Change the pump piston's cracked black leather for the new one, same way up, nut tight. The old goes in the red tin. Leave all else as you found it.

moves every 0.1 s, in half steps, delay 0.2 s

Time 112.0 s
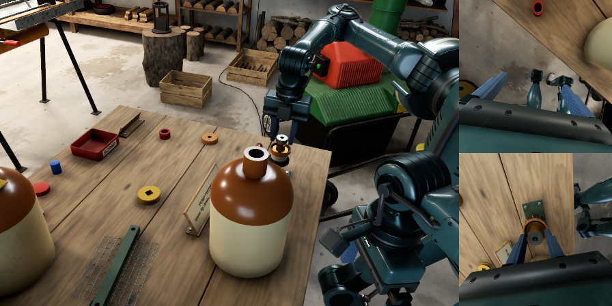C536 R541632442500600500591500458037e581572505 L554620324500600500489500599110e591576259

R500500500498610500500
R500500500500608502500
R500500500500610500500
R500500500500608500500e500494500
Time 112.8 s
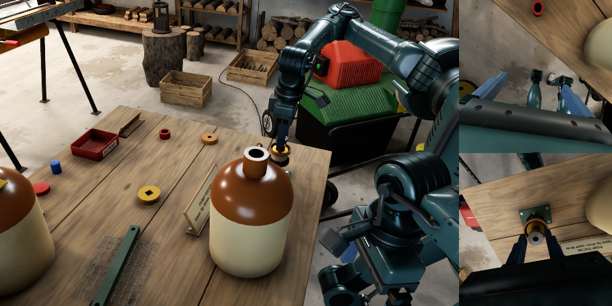C536 R541632442500600500459500409037e582571505 L554620324500600500489500599110e591576259

R500500500500610500500
R500500498500608502500
R500500500500602502481
R500500500498560500500
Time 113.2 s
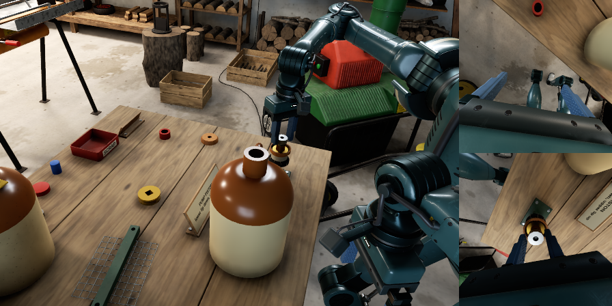C536 R541632442500600500407500463037e582571505 L554620324500600500489500599110e591576259

R500500500498508500500
R502500500500452500500e502492500
R502500500502414500500
R502500500502394500500
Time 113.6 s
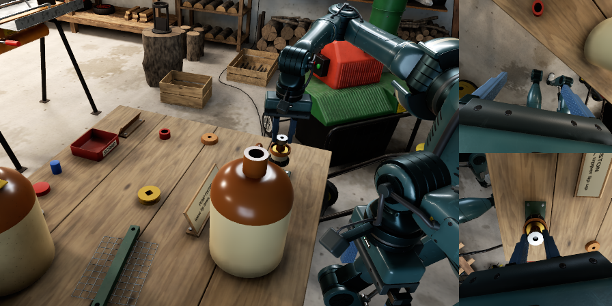C536 R541632442500600500400500506029e582571505 L554620324500600500489500599110e591576259

R502500500501390498500
R500500500500392498500
R500500500500390498500e500500500
R500500500501392498500
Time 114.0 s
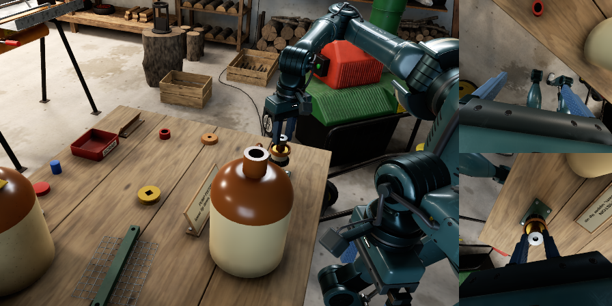C536 R541632442500600500418500442028e582571505 L554620324500600500489500599110e591576259

R500500500502390500500
R500500500502390500500
R500500500502390500500e500498500
R500500500502390500500
